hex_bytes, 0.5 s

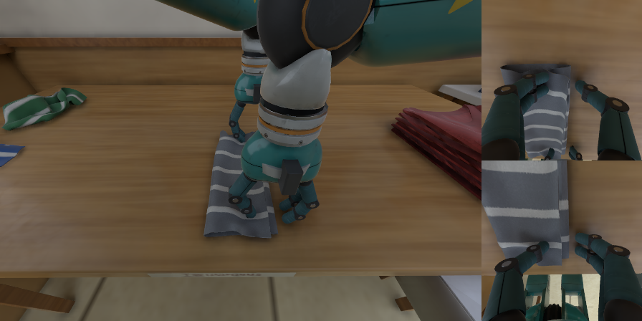R 45 233 140, -1 100 -1, 100 1 3, 40, tips 0 -28 146, 12 29 147, -12 28 146. L 32 232 358, 0 100 -1, 100 0 1, 40, tips 0 30 146, 12 -27 146, -12 -28 147. Base. Head 0 42. Camera 1051, 0 67 74, 100 0 0

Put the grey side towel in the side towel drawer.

8027D0801800800800CB480087E7F480078D7F68007A78007F77CF806800800800CF080077E7FC8008647FD8008637FF800800800800800
